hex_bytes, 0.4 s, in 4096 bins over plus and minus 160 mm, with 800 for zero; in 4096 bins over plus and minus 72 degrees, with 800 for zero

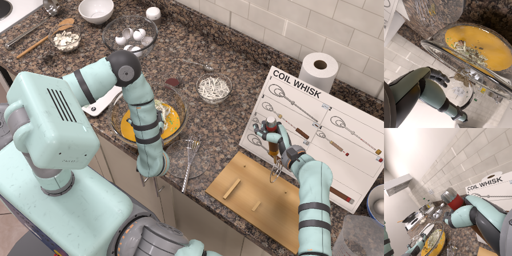R 139 895 631, -93 17 34, 34 0 94, 0, tips 17 50 94, 19 32 59, 5 31 55. L -181 1032 787, -66 -2 75, -72 -25 -65, 68, tips 13 7 104, 17 -76 105, 3 -72 106. Base. Camera 1197, -2 81 58, 100 2 0

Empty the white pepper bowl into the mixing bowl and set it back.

802801806800800800FFF8008008008008008008008008008128087EF8067B47E956F7F2809801800800800800800800800800800
